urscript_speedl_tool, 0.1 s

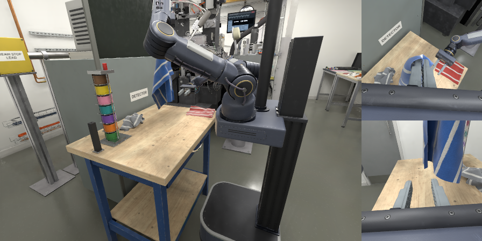R 3 252 1120, -44 17 -88, -90 0 45, 34. L -88 -93 1014, -8 67 74, 99 0 12, 2. Base. Camera 1247, -1 37 93, 100 3 0

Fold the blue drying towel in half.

speedl(in_tool([0.000, 0.000, 0.000, 0.00, 0.00, 0.00]), a=5) # right
rq_move(175) # right
speedl(in_tool([0.000, 0.000, 0.000, 0.00, 0.00, 0.00]), a=5) # left
rq_move(255) # left
set_base([0.000, 0.000, 0.00])
